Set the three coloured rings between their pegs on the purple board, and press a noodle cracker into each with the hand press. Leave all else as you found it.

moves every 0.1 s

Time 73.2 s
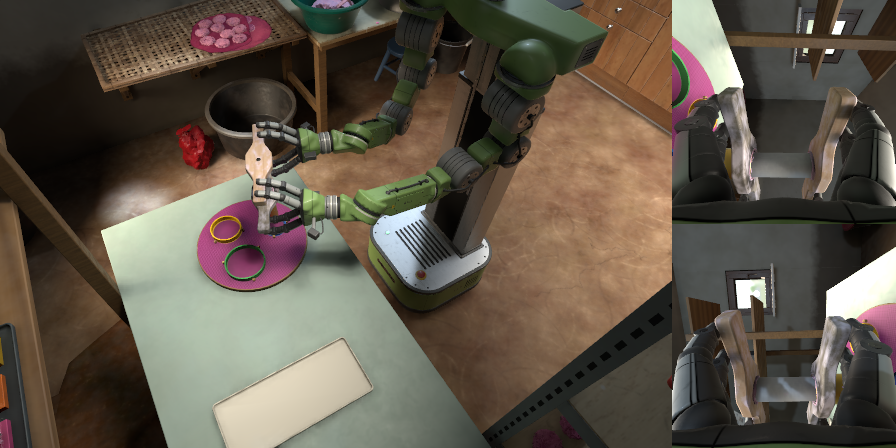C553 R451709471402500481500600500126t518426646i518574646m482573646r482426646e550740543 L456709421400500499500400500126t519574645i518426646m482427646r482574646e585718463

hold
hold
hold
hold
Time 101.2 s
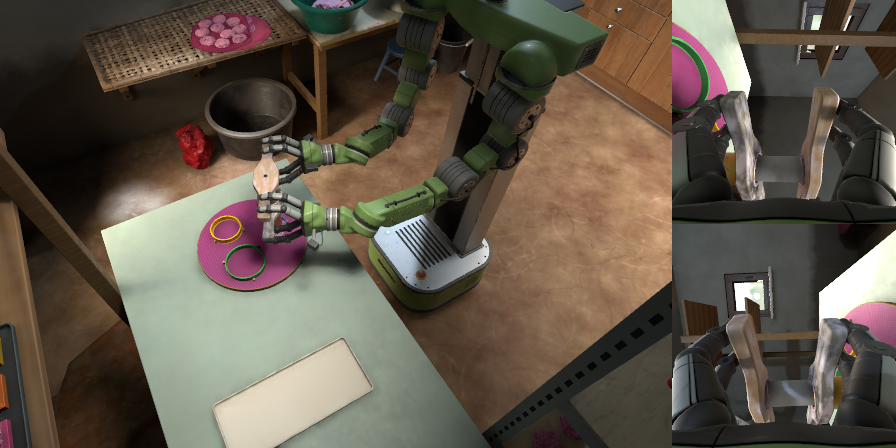C553 R452719470401500483500600499104t519442647i518563647m482565647r482444647e551743544 L456720421400501502499400500111t518558646i518431646m482432646r482560647e584726461

Rt500516501i500471503m500471503r500527500 L501498501t500503500i500502501m500502501r500499500
Ri500475502 Lt500497501i500512503m500510502r500492501
Ri500480501r500526500 Lt500488502i500525505m500521504r500481502
Lt500479502i500537506m500532504r500471501
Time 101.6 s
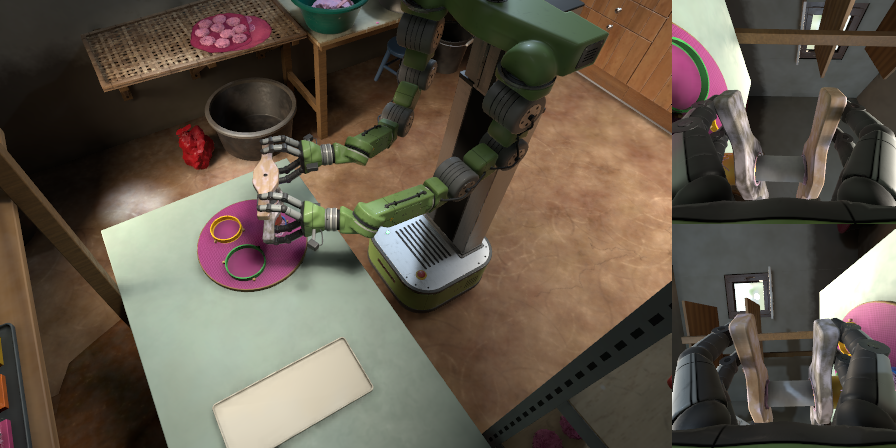C553 R452719470401500483500600498096t519445648i518558648m482561648r482446647e551743544 L456720421400500502500400501116t518561646i518429645m482432646r482560647e583726461

Lr500471501
Ri500478501r500525499 Li500530504
Ri500473502 Lt500483501i500526503r500474500
Li500525503
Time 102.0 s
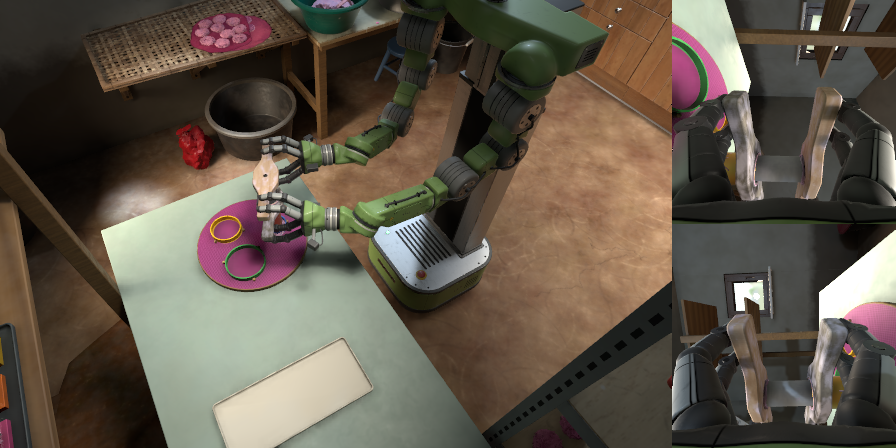C553 R452719470401500483500600499103t518444647i518563646m482563647r482444647e551743544 L456719421400500501500400500106t518557647i518435647m482435647r482557647e583726461

R501497501501501500500t500520500i500463501m500464501r500536497 L501499502498500500500t500477500i500534502m500535502r500466498
R501497499504501501500t500524499i500456499m500457499r500542495 L501499504495500500500t500473499i500541501m500542501r500460497
R502497496507500501500t500525499r500543495 L501499506492500500500t500473499i500542501m500543500r500459496
R502498495509499501500 L501499507490501499500
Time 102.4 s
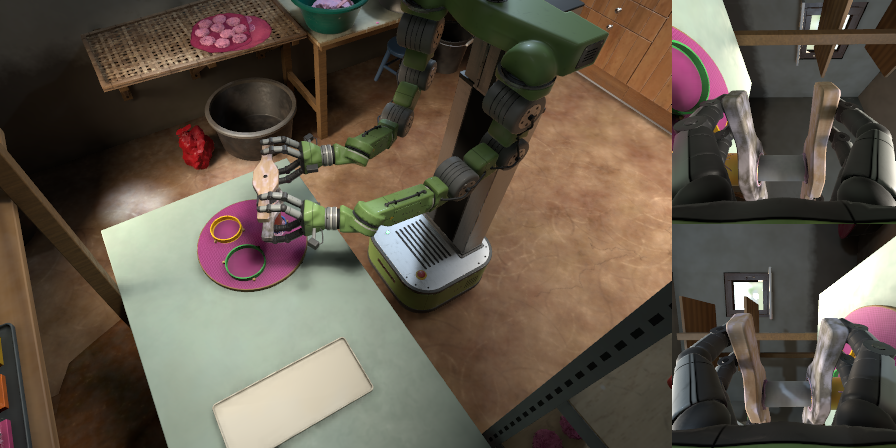C553 R452719470401500484500600504103t519444647i518563646m482563647r482444647e550743544 L456720421400501501499400504104t519555647i518435647m482437647r482557647e584726462

R502499495510499501500r500543495 L500498508489501499500i500543501r500458496
R502500494510500501500 L500498509489501500500t499476499i500545500
R501500495510500501500 L500499509489501500500
hold
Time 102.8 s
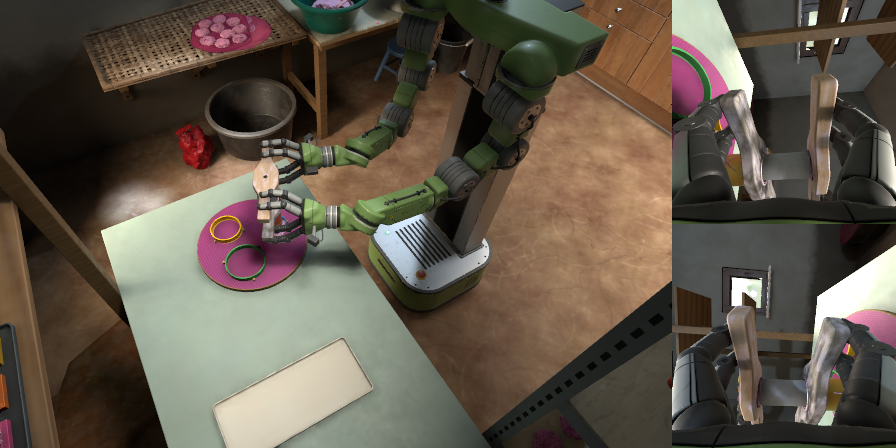C553 R452719468401501484499599511103t520445647i518565646m482561647r482442646e550742542 L456720422400501501499401512104t520553648i518433647m482438647r482558647e584727462

hold
hold
R502489500501499500500t499521500i500457500m500463500r500542497 L501488503498501500500t499480499i500543501m500537500r500460497
R502478503496499500500t499518500i500461501m500467501r500538498 L501478500503501500500t499482499i500539502m500533501r500464498
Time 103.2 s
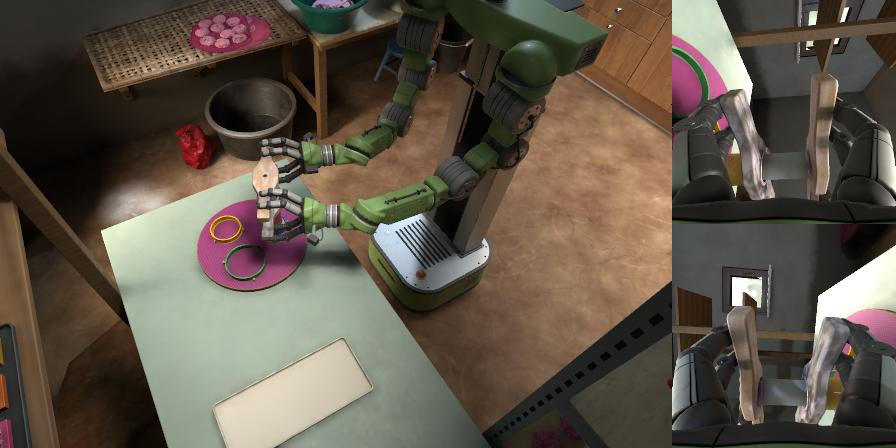C553 R452717469401501484499600509102t519445647i518564646m482561647r482443646e550742543 L456717422400501501499400510103t519553647i518434647m482438647r482557647e584726462

R501472505493500500500t499517500i501464501m501470501r500535498 L501472498506501500500t499484500i501536503m501530502r501466499
R501475507491500499500t499516500i501466502m501472502r501533499 L501475496509500500500t499485500i501533503m501528502r501469499
R501483506492500499500t500515500i501468502m501473502r501531499 L501483497i501531503m501527502r501470500
Ri500469502r500529499 Lt500485500i501528503m501526502r501472500
